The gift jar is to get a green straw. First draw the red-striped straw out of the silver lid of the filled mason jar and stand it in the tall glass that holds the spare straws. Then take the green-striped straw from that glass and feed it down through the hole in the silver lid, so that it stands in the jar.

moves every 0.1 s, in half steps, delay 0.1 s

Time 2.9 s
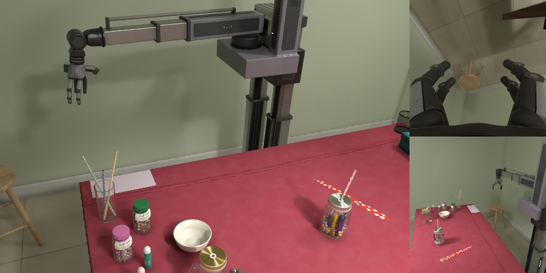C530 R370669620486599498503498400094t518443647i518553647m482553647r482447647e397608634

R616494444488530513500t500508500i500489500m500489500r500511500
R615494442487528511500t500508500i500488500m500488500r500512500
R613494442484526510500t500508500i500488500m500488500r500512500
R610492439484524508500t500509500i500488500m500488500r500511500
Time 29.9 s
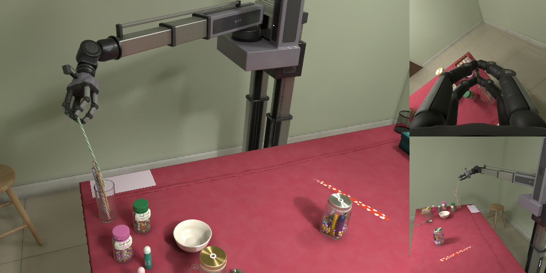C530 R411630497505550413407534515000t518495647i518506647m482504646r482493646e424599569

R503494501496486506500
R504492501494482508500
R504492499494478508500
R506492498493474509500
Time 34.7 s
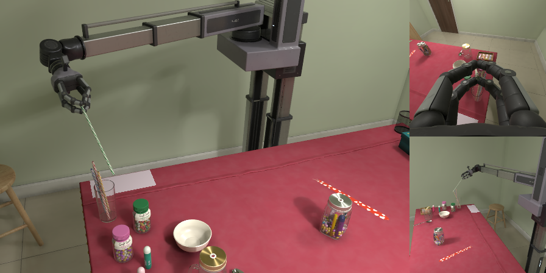C530 R410625506556542428421500439000t519495647i518505646m482504646r482493646e394600567

Rt500513493i500482491m500484491r500515492
Rt500515492i500480489m500482490r500517491
Rr500518491
Rt500515492i500479489m500481490
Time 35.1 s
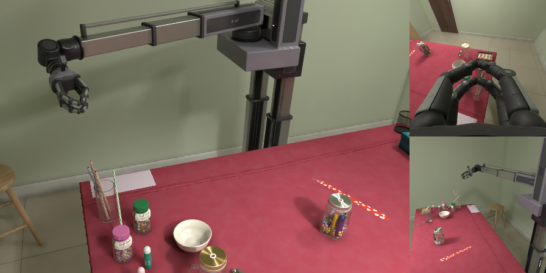C530 R409625506556542428421500439000t519495647i518505647m482504646r482493646e393600567

Rr500518491
Rt500514492i500480489m500482490r500517491
Rt500509495i500487493m500489494r500510495
Rt500503498i500496498m500498499r500502499
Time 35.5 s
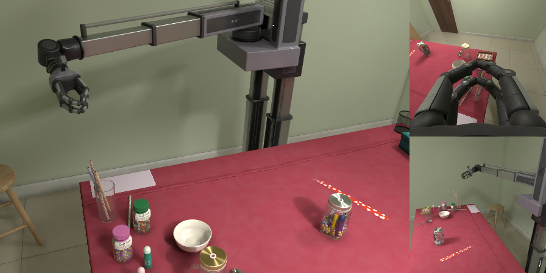C530 R409625506556542428421500439000t519495647i518505647m482504646r482493646e393600567

Rt500502498m500498498r500501499
Rt500497500i500502501m500504501r500496501
Rt500475506i500522506m500523506r500479505
Rt500453506i500543507m500544507r500452506
Rt500442500i500562501m500563500r500450503
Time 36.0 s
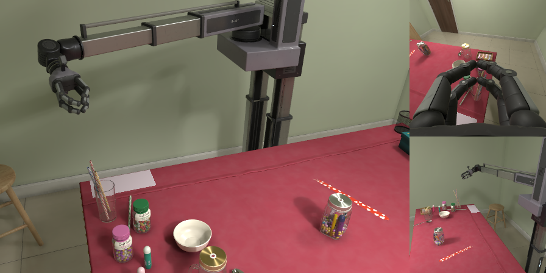C530 R409625506556542428421500439005t519488648i518509648m482509648r482487647e393600567

Rt500458495i500545497r500458497
Rt500474493i500533492m500532493r500471493
Rr500483495
Rt500494498i500508497
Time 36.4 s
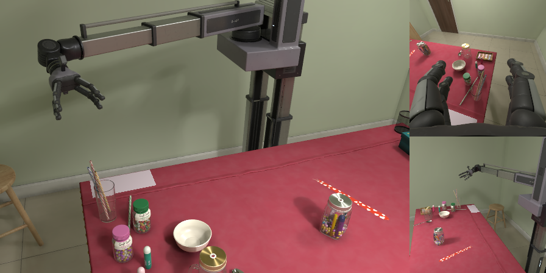C530 R409625506556542428421500439120t519430648i518567650m482569649r482434650e393600567

Rt500497499
R504504499498496507500t500513500i500495500m500495500r500505500
R513514500494492519500i500489500m500489500r500511500
R523524500491484533500t500513500i500488500m500489500r500511500
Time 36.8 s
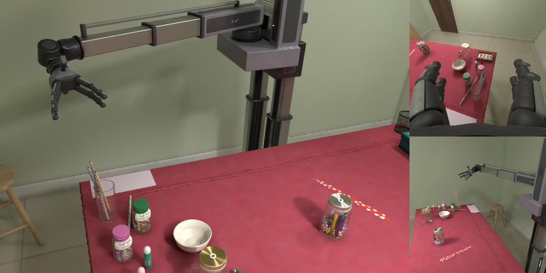C530 R410626506556542429422499438126t519426647i518574647m482573647r482427647e394600567

R532532501487476547500t500508499i500491499m500490499r500510499
R534536501485470552500t500506500i500490499m500490499r500510499
R535536502487468553500t500505500i500490500m500489500r500511500
R533536503487468553500t500504500i500489500m500488500r500512500
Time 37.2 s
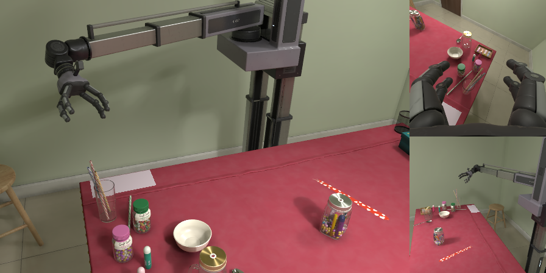C530 R415632506552553433437471428101t519442647i518559647m482559647r482441647e401600565

R531534504487466552500t500505500i500488500m500488499r500512499
R529534504488462549500t500507500i500489497m500488496r500512496
R527534505488462549500t500508500i500489492m500488490r500512490
R527532505488460549500t500508499i500488486m500487485r500513485
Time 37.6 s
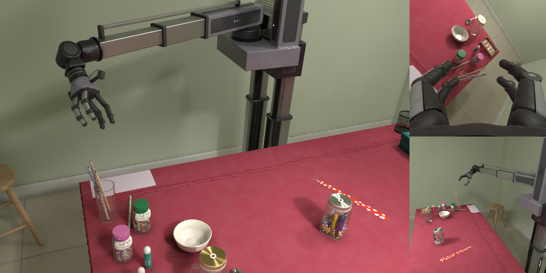C530 R422639507546565440473446420081t519448647i518546646m482545645r482456646e411599562

R527528505490458548500t500508496i500488487m500489488r500511488
R525526506491458546500t500508492i500489491m500490493r500510493
R524526506493456545500t500509489i500489496m500490498r500510498
R523526505493456545500t500512487i500491498m500489499r500511499
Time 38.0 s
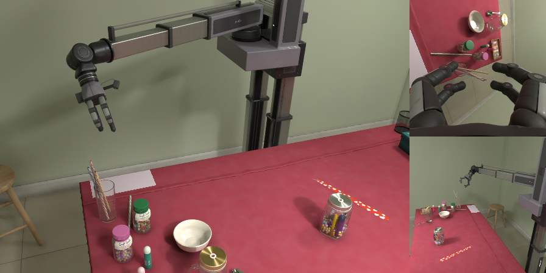C530 R427646509538576447519437424055t518459643i518531632m482530631r482470631e420599560

R521524505494454543500t500511491m500494499r500506499
R522522507496452542500t500508496i500495500m500495500r500505500
R519520506495452540500t500506499i500495500m500497500r500503500
R518520504495452540500t500505500
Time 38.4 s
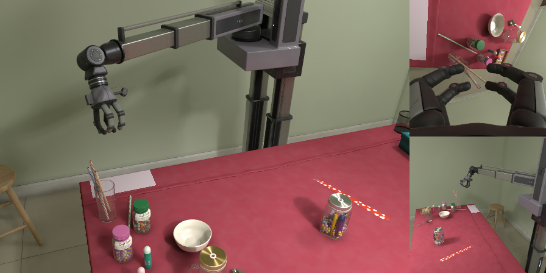C530 R432651510529584455561447441034t518472631i518522630m482521630r482479630e429599558

R517518505498450541500t500507500
R518516504500448540500t500506500
R517512505500450536500t500501500m500499500r500501500
R515512505500448536500t500501498i500496498m500496498r500504498
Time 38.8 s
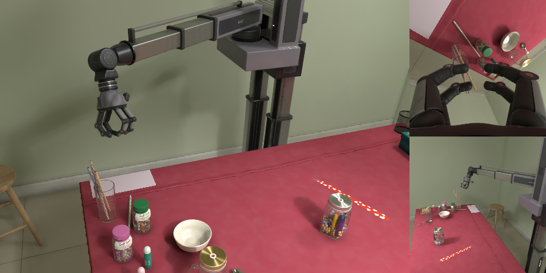C530 R435655511518590462590469471023t518479631i518518630m482518631r482482631e439599555

R514512503502448535500t500502500i500500501m500499500r500500501
R513510502503454531500t500504499i500496499m500496499r500504499
R509506501502466525500t500502501i500502501m500502501r500498501
R505504502503480514500
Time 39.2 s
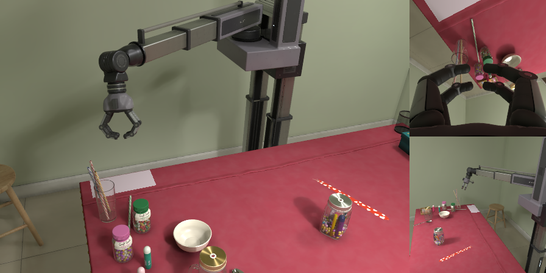C530 R438657512508594468600494507019t518482630i518517630m482516630r482484630e447599553

R503502501502490506500
hold
hold
hold
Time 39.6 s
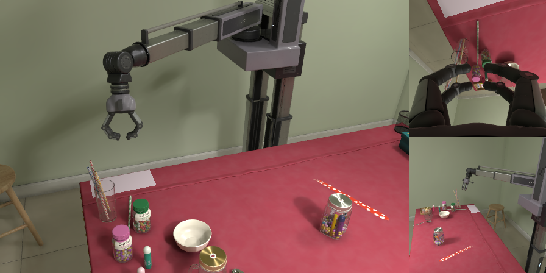C530 R439658512505595469599500516020t518482631i518518630m482518630r482482631e449599552

R500502500
R500510500e500510500
R500522500e500522500
R500534500e500534500
R500544500e499540498
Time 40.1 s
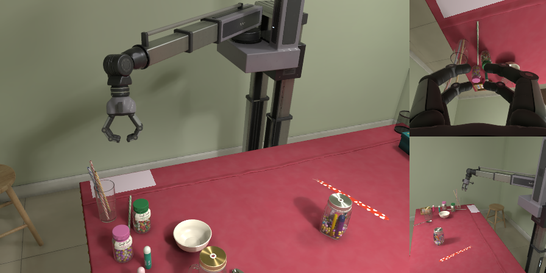C530 R439661513505595469599500516020t518482631i518518630m482518630r482482631e449601552

R500554500e501546496
R500558500e500546494
R500558500e501544496
R498556501e499546498
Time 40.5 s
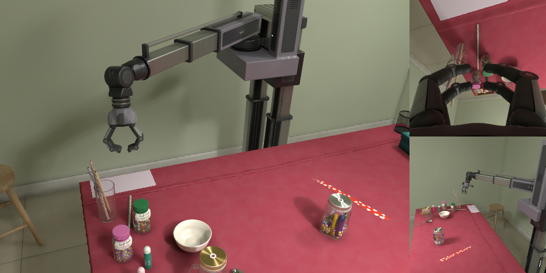C530 R439671513505595471599500516020t518482631i518518630m482518630r482482631e449611552

R498558501e499546498
R500556500e499546498
R500554500e502544499
R500556500e501544497
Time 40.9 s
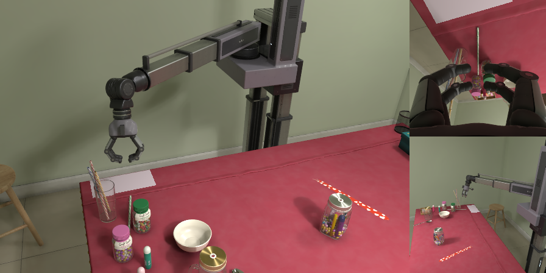C530 R439681513505595471599500516020t518482631i518518630m482518630r482482631e449621552

R500556500e499546498
R500558500e501546497
R500556500e499546498
R500556500e500546500
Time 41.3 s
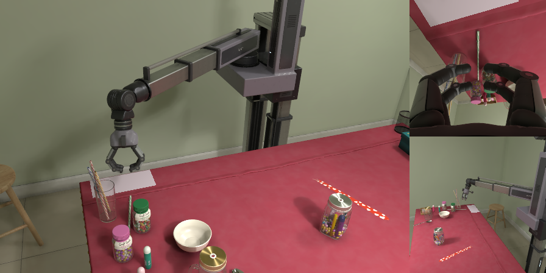C530 R439691513505596471599500516020t518482631i518518630m482518630r482482631e449631552

R500558500e499546498
R500556500e500546500
R500552500e500544500
R500544500e499544504
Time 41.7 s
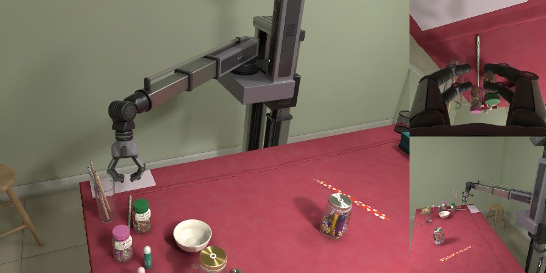C530 R439701513505595471599500516020t518482631i518518630m482518630r482482631e449641552

R500532500e499534504
R500514500e501516502
R500502500
hold
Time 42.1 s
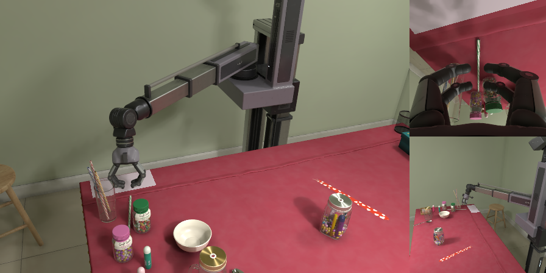C530 R439706513505595469599500516020t518482631i518518630m482518630r482482631e449648552

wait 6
R502500499500502500500
hold
hold
hold
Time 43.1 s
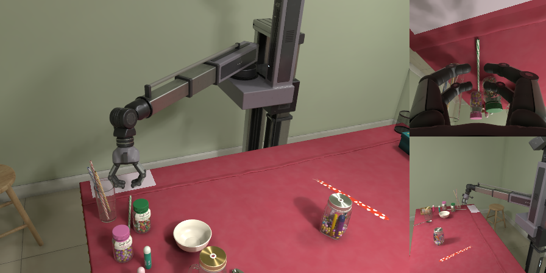C530 R439706512505595469599500515020t518482631i518518630m482518630r482482631e450648552

R500506500
R500518500e500518500
R500536500e500534500
R500548500e501544497
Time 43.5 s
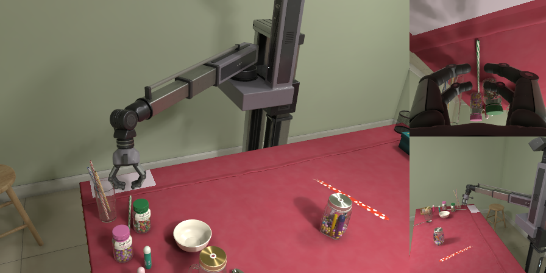C530 R439709512505595469599500515020t518482631i518518630m482518630r482482631e450649552

R500558500e501548496
R500558500e500546494
R500554500e499544498
R500544500e499546504
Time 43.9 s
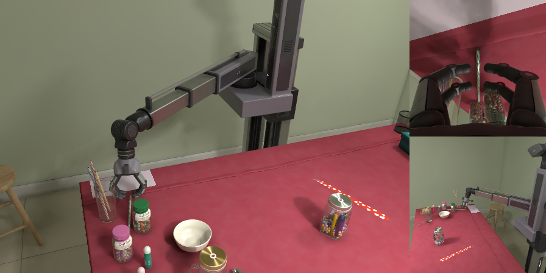C530 R439719512505595471599500515020t518482631i518518630m482518630r482482631e450659552

R500526500e499528504
hold
hold
R500500500
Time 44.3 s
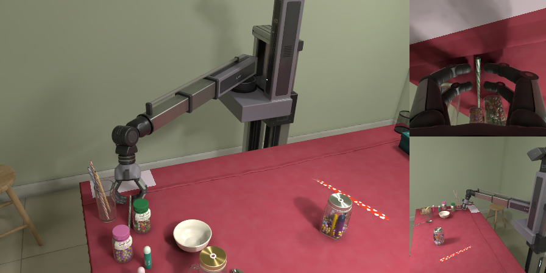C530 R439724512505595469599500515020t518482631i518518630m482518630r482482631e450665552

R500502500
R500502500
R500502500
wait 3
R500502500
R500504500
hold
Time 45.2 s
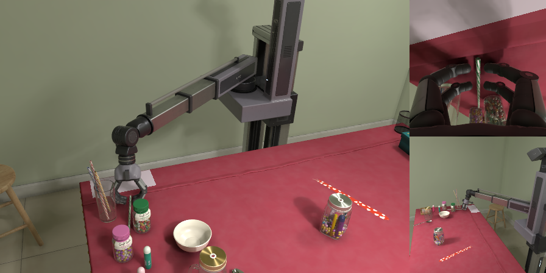C530 R439724512505595469599500515020t518482631i518518630m482518630r482482631e450666552

hold
Rt500501500r500501500
Rt500505500i500495500m500495500r500505500
hold
Rm500495500r500505500
Rt500503500i500496500m500495500r500505500
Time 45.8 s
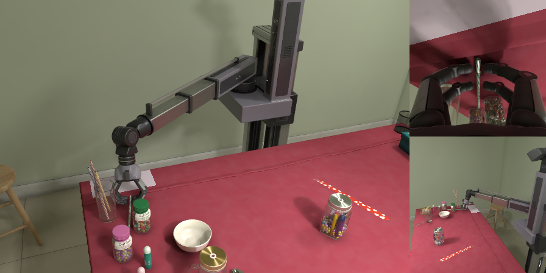C530 R439724512505595469599500515013t518486630i518515630m482515631r482485631e450666552

Ri500496500m500495500r500505500
Rt500503500i500496500m500495500r500505500
Rt500503501i500496501m500495500r500505500
Rt500503501i500496501m500495500r500505500
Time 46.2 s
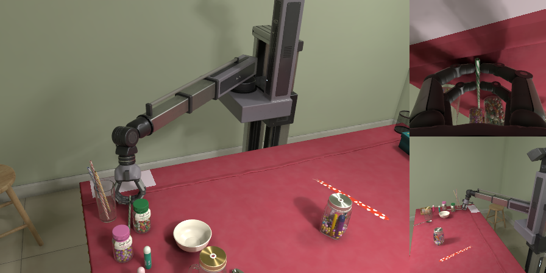C530 R439724512505595469599500515005t518489630i518511630m482509631r482491631e450666552

Rt500499500i500499500m500499499r500501499
Rt500501498i500496497m500497497r500503497
Ri500495497m500496497r500504497
Rt500503498m500495497r500505497
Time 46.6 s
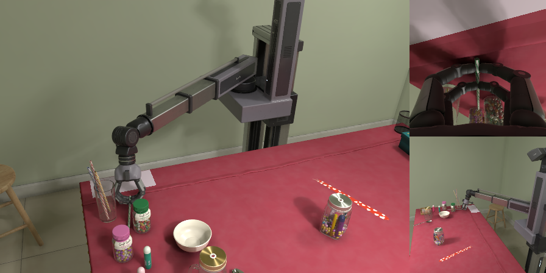C530 R439724512505595470599500515003t518490630i518509630m482507630r482493630e450666552

Rt500503499
hold
Rm500496498r500504498
Rt500502499i500497499m500497499r500503499
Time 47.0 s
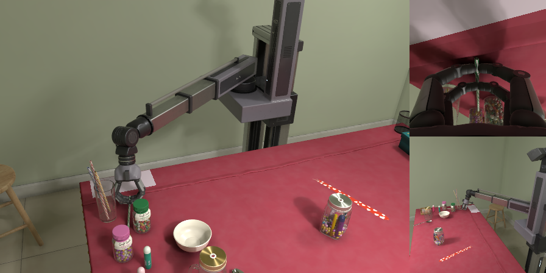C530 R439724512505595469599500515002t518490630i518508630m482506629r482494630e450666552

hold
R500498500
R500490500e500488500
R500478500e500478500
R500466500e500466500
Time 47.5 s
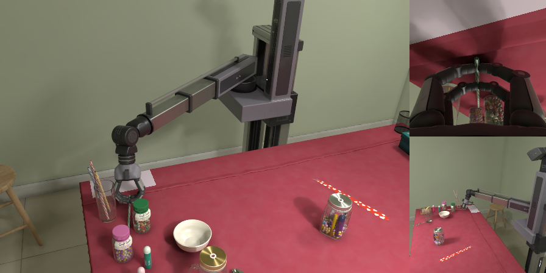C530 R439723512505595469599500515002t518490630i518508630m482506630r482494630e450665552

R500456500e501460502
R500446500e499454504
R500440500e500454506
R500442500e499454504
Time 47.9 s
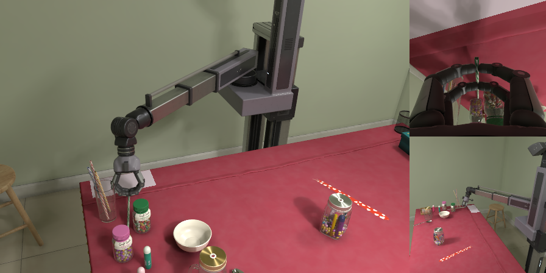C530 R439714512505595469599500515002t518490630i518508630m482506630r482494630e450657553

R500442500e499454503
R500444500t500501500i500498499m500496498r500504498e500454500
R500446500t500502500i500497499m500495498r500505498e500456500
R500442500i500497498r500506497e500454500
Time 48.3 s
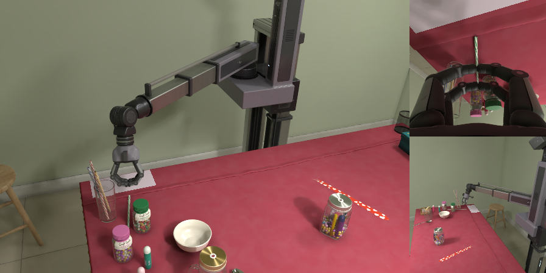C530 R439704513505595468599500515000t518492629i518506629m482506630r482494630e449647553

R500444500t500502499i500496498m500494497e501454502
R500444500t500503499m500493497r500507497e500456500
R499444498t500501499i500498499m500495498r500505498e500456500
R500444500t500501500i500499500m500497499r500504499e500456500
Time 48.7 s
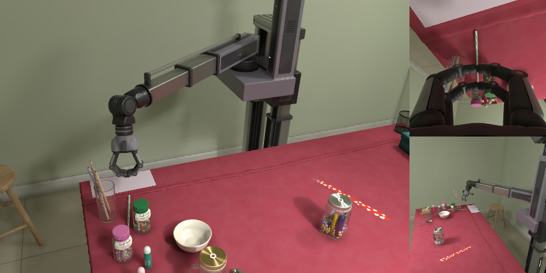C530 R439694512505595468599500515000t518493629i518505629m482506630r482494630e449637553

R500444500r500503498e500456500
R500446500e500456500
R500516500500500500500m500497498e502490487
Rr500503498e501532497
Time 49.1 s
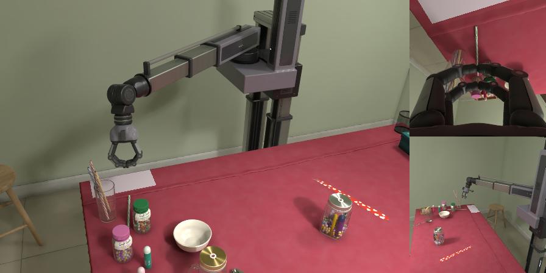C530 R439684513505595468599500515000t518492630i518506630m482506631r482494631e449627553

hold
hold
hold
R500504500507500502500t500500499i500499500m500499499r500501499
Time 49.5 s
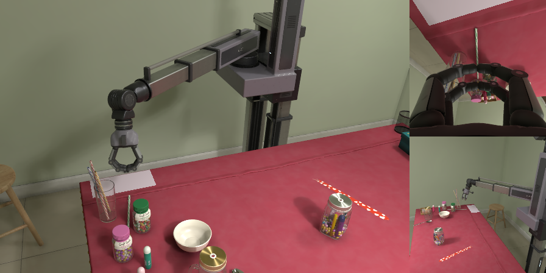C530 R439690513505595468599500515000t518492630i518506630m482506631r482494631e449632553

R498510501513500502500t500496500i500504500m500505499r500496499
R497512503520500503500t500492501i500509501m500510500r500490500
R496512506527500503500t500491501i500511500m500512500r500488500
R496510506529500504500t500494501i500508501m500508501r500491501
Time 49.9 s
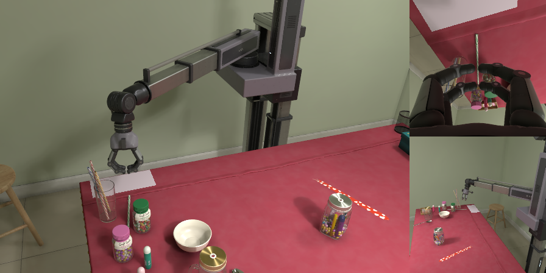C530 R438692513503598479599500515007t518487630i518511630m482512630r482489630e450632549

R497506503529500504500
R497504503523500505500r500499500
R497502503516500503500i500501500
R499500503509500501500
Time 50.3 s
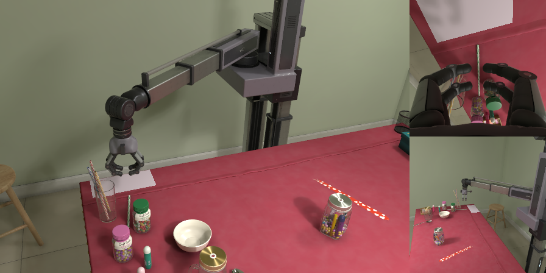C530 R437693515500600497599500515017t518483631i518516631m482518631r482482631e450632539

Rm500499500r500501500
hold
hold
R500504500
R500514500e500514500
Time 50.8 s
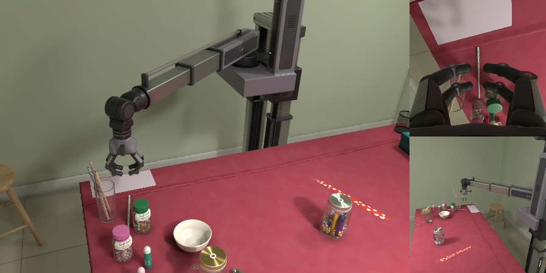C530 R437693515500600500599500515018t518483631i518517631m482517631r482483631e450632537

R500528500e500528500
R500542500e500538500
R500552500e500546500
R500558500e500546500
